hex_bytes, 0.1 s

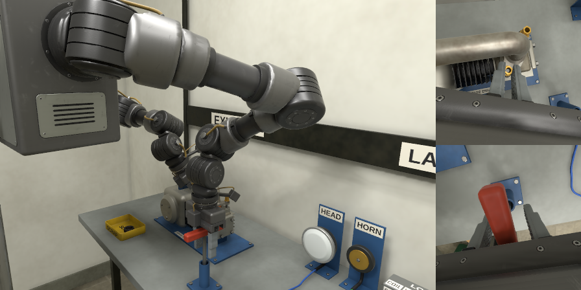R -29 444 736, 0 100 0, 64 0 -77, 49. L -41 389 964, 54 82 18, 32 0 -95, 11. Camera 561, 0 22 98, 100 -1 0

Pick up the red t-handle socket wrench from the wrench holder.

800800800800800800EA9800800800800800800FF3
